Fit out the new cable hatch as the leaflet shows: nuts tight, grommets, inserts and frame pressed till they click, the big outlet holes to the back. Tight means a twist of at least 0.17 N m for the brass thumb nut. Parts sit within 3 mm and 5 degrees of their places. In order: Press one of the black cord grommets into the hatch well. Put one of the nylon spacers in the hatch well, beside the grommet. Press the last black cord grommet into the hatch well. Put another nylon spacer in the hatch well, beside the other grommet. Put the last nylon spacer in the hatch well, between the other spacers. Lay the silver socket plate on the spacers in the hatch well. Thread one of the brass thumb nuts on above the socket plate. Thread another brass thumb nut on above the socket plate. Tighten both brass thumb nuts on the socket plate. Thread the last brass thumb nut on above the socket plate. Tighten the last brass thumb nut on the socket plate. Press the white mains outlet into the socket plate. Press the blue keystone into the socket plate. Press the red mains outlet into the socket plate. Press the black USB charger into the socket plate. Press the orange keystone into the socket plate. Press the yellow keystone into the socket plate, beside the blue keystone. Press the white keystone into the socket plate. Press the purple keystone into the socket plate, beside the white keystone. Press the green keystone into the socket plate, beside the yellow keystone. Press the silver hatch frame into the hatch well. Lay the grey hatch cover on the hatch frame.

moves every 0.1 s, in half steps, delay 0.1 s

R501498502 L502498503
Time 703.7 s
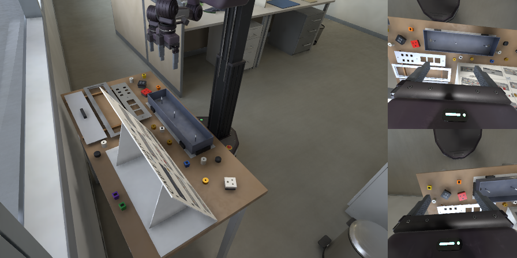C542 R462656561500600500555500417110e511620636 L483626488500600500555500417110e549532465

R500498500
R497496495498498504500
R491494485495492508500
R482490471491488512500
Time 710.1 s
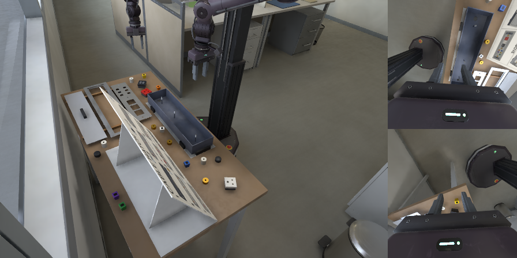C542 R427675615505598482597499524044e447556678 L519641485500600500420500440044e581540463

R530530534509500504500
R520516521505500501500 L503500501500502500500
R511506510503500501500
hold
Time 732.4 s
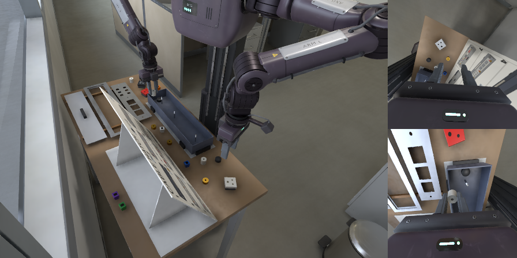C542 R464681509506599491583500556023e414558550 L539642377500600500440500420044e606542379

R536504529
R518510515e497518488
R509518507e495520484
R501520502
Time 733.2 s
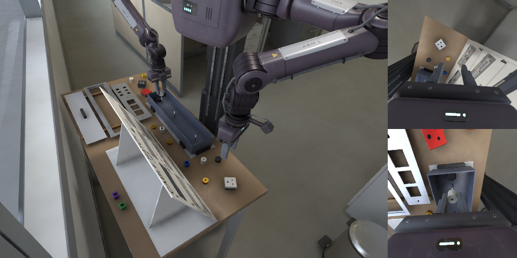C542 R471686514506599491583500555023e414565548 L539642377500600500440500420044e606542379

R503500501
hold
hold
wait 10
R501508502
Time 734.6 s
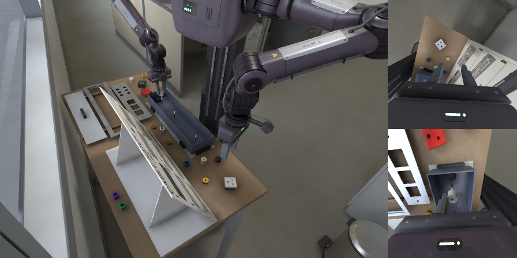C542 R471686514506599491583500555023e414565548 L539642377500600500440500420044e606542379

R502516503
R502516503
R501514502
R501514502
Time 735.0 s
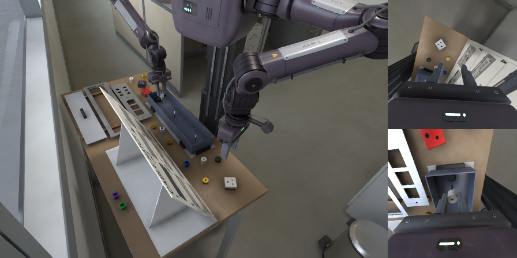C542 R471688514506599491583500555023e414567546 L539642377500600500440500420044e606542379

R501514502
R501510502
hold
hold
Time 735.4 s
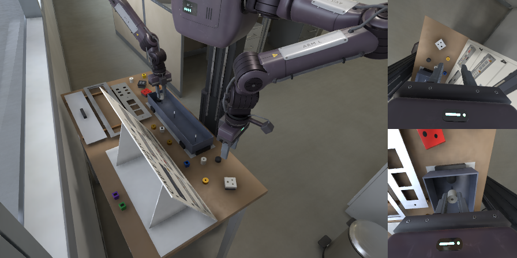C542 R472691514506599491583500555023e414569545 L539642377500600500440500420044e606542379

hold
R500510500
R500524500
R503534501
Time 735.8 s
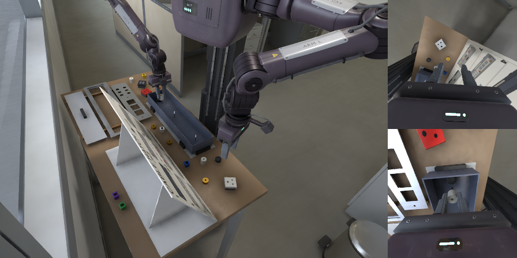C542 R471693514506599491583500556023e414570545 L539642377500600500440500420044e606542379

R503540501
R501530502
R501518502
R501508502
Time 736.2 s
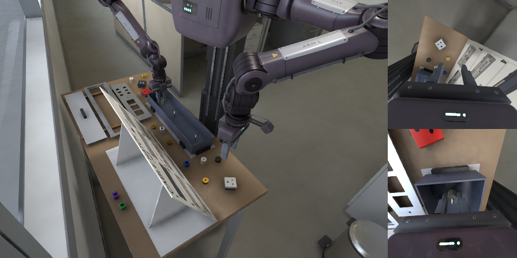C542 R472700514506599491583500555023e415576542 L539642377500600500440500420044e606542379

hold
hold
R501502502500500500519
hold
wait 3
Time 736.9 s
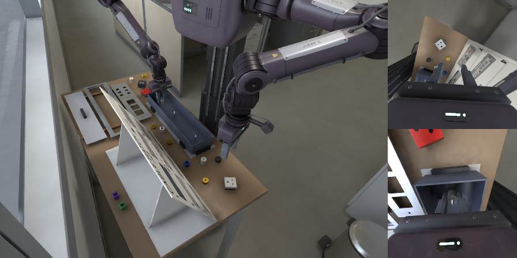C542 R472700514506599490583500555027e415577542 L539642377500600500440500420044e606542379

R501500502
R501494502
R501482502
R499462503
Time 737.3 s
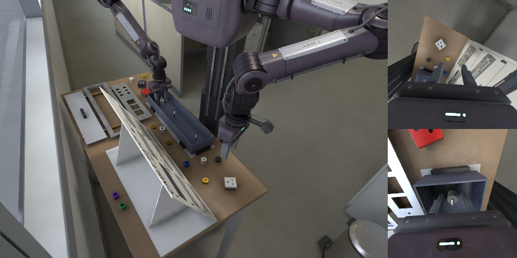C542 R472700514506599491583500555042e415577542 L539642377500600500440500420044e606542379

R499442505
R489436502500498500500
R476446496500496500500
R452460487501494502500
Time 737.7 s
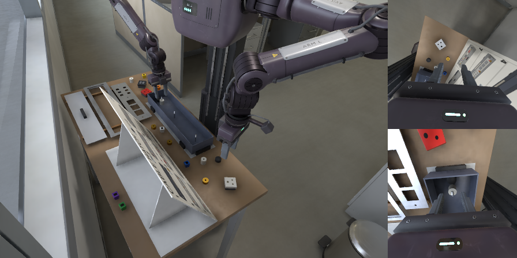C542 R470689514506599491583500556042e414567547 L539642377500600500440500420044e606542379

R426474474501492502500
R403482467501490502500
R388482462502488503500
R384474462505488504500
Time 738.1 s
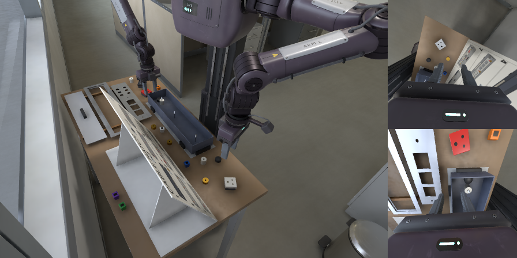C542 R455683509506599492579501561042e414555551 L539642377500600500440500420044e606542379

R384464462504488502500
R385454464504488502500
R392442467505488504500
R395432470505488504500
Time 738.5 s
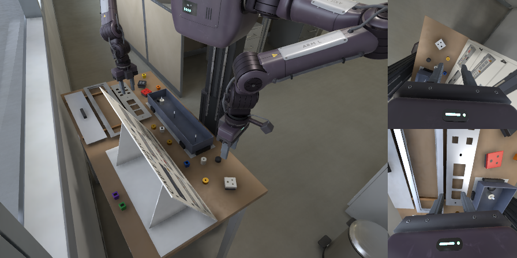C542 R429675500504600495573501568042e415548553 L539642377500600500440500420044e606542379

R401424471504488502500
R405420473504488502500
R409418473504488502500
R417426475504488502500
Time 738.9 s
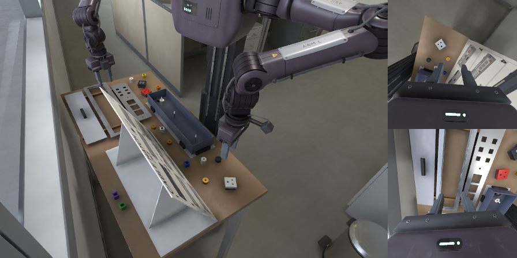C542 R406658494502600498567500575042e416545555 L539642377500600500440500420044e606542379

R430438481502490503500
R450454486501494502500
R469470491503496501500
R485484495
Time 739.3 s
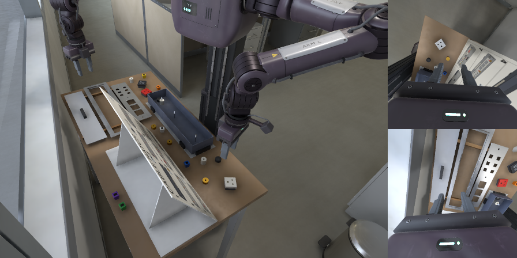C542 R389644489501600500561500579042e414546552 L539642377500600500440500420044e606542379

R495492499
hold
hold
hold
B493500494
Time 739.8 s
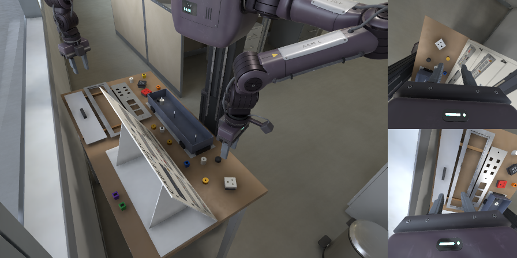C542 R388642488501600500560499580042e413546552 L539642377500600500440500420044e606542379

B480500483
B467501471
B456502461
B447503454
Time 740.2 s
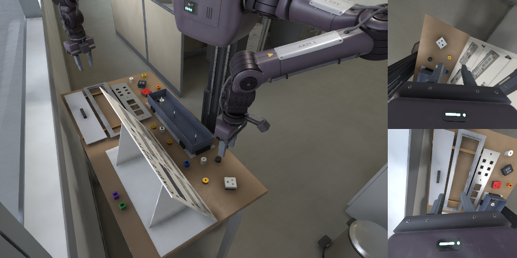C542 R392643500501600501564499577042e422546564 L537642381500600500436500423044e606543382

B441503449
B439503447
B442503448
B447503453
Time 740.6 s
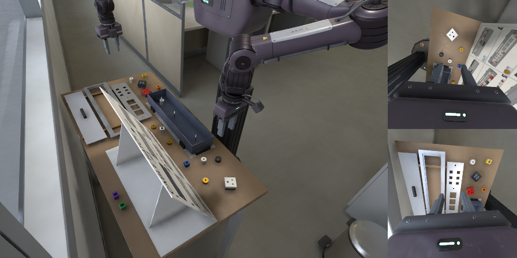C542 R413642542501600500575500566042e451546598 L539641403500600500425499434044e606542390

B454502460
B464501468
B477501479
B490501491
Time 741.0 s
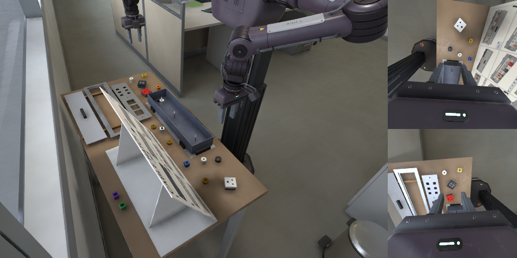C542 R436642574500600500583500555042e481546625 L542642419499600500417499444044e605542398

hold
hold
hold
hold
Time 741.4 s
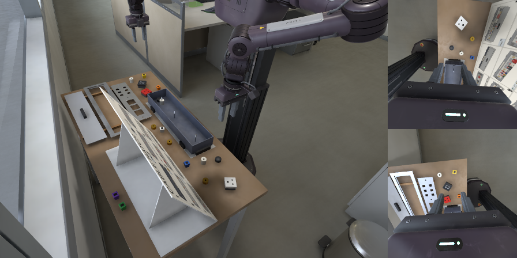C542 R437642574501600500584499555042e482546625 L541642419500600500416500445044e605542398

hold
hold
hold
hold
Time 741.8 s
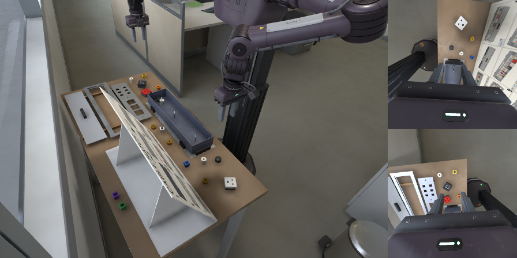C542 R437642575500600500584499555042e483546626 L542642419500600500416500445044e606542398

hold
hold
R504504502 L504504502
R507514503e499518498 L505514501e497516499
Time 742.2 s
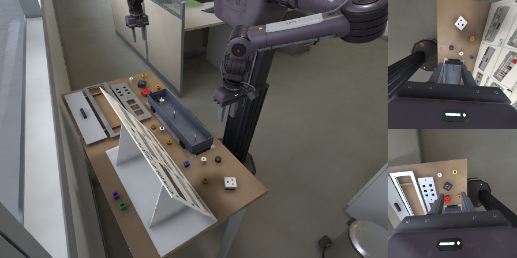C542 R437642574501600500584499555042e482546625 L541642419500600500416500445044e606542398

R504526502e499532498 L505526501e497530499
R502536499e496542498 L503536501e497538499
R502544499e495544496 L500546500e495542499
R502550499e495546496 L500550500e493544500
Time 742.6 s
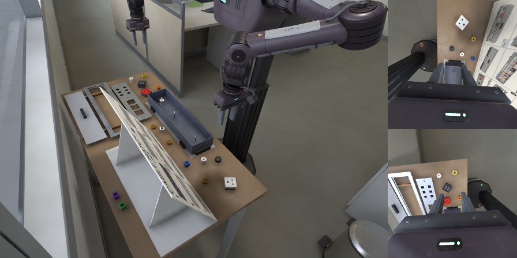C542 R437648575501600500584499555042e482552626 L542648419500600500416500445044e606548398

R500546500e496544498 L502546499e495542499
R503540501e496542498 L503542501e497540499
R504534502e499540498 L503536501e497538499
R503536501e497542499 L503536501e497538499
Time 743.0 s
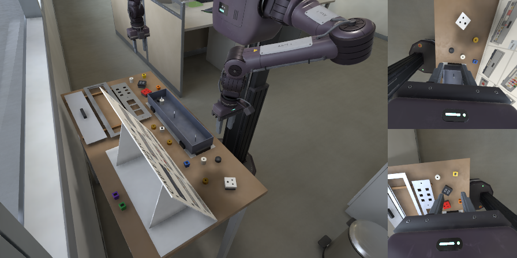C542 R437659575501600500584499555042e482561625 L541658419500600500416500445044e605558398

R502538499e496544498 L503540501e497540499
R502540499e496544498 L503540501e497542499
R503540501e496542498 L503540501e497540499
R503538501e497540499 L503538501e497538499
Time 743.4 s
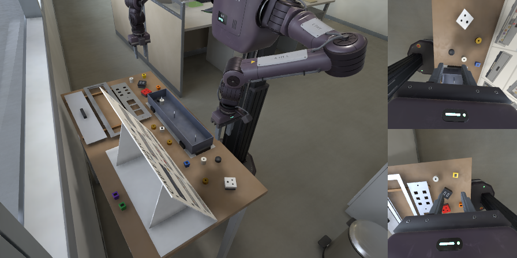C542 R437668575501600500584499555042e482570625 L542667419500600500416500445044e605567398

R503536501e497540499 L503538501e497538499
R503534501e497540499 L502536499e497538499
R503536501e496542498 L502538499e497538499
R502538499e496542498 L503540501e497540499
